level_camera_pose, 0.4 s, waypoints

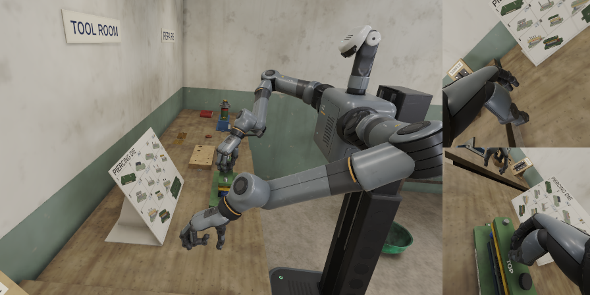R 56 490 971, -1 100 0, -73 -1 -69, 21, tips 16 27 124, 25 64 125, 6 66 125, -13 42 56. L -15 520 560, 0 100 0, 100 0 -6, 65, tips 17 -6 123, 27 -87 125, 6 -87 125, -13 -40 66. Base. Camera 633, 2 38 92, 100 -6 0
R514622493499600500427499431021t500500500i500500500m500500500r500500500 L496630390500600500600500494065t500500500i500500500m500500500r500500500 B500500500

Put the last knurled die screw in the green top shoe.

R513622493499600499400499509006t500502499i500498500m500494498r500499500 Lm500499499
